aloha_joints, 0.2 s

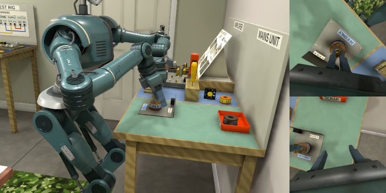R joints 60 58 -56 132 -113 87 41, 411 -183 918, 37 18 -91, 44 -90 0, 70. L joints 83 18 -89 107 -97 91 -63, 372 3 869, 1 0 -100, -45 89 0, 13. Torso joints 335. Base. Camera 496 -1103 1267, -15 93 -34, 98 17 5
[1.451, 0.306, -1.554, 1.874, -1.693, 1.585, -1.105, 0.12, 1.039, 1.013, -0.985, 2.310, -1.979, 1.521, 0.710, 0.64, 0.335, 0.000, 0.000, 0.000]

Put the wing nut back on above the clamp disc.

[1.452, 0.306, -1.554, 1.873, -1.692, 1.585, -1.105, 0.35, 1.039, 1.013, -0.985, 2.310, -1.979, 1.521, 0.710, 0.64, 0.335, 0.000, 0.000, 0.000]
